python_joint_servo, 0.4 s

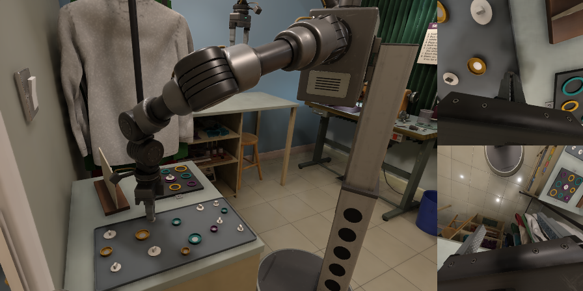R joints 153 -4 -135 100 -27 54 -160, 456 -25 488, 0 0 -100, 0 100 0, 110. L joints 59 71 -91 80 -58 -5 -50, 400 594 24, 0 0 -100, 54 -84 0, 4. Torso joints 899. Base. Camera -74 1021 504, 47 -80 -38, -85 -52 3
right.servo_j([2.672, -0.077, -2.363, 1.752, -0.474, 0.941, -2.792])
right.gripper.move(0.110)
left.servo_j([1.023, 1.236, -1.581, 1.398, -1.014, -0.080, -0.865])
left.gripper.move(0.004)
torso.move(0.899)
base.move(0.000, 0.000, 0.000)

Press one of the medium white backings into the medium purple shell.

right.servo_j([2.673, -0.076, -2.362, 1.753, -0.474, 0.940, -2.791])
left.servo_j([1.046, 1.258, -1.569, 1.435, -1.049, -0.087, -0.851])
left.gripper.move(0.000)
